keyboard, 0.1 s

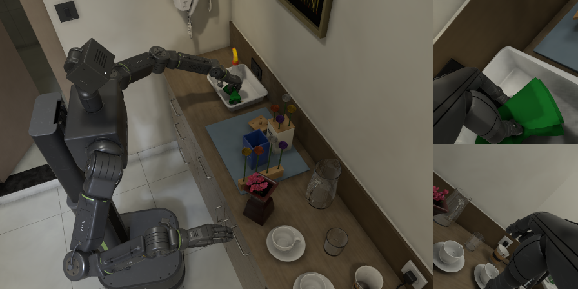R -46 1099 544, 51 85 13, 82 -53 21, 81, tips 13 -10 103, 18 89 104, 3 90 105, -11 90 102, -24 88 86. L 46 1329 1477, 5 100 2, -97 5 -24, 13, tips 12 -16 104, 18 -42 105, 3 -42 107, -11 -41 104, -23 -40 92. Base. Camera 1394, -3 76 65, 100 4 0

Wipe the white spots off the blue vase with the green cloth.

L> r16 s3 l1 x13
